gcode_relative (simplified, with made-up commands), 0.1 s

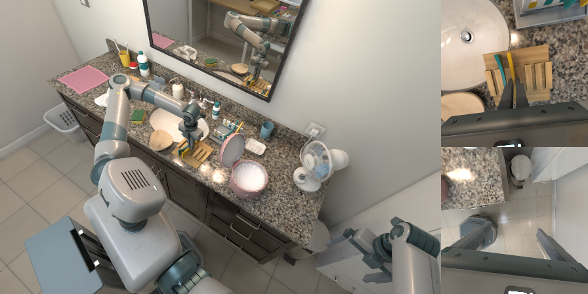R 509 -513 253, 0 0 -100, 0 -100 0, 128. L 485 308 36, 0 0 -100, 24 -97 0, 7. Base. Camera 62 -258 984, 47 39 -80, 74 -67 10

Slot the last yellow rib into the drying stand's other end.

T2 G91 G1 X0.5 Y-0.1 Z7.0 A0.0 B0.0 C0.0 S0.1
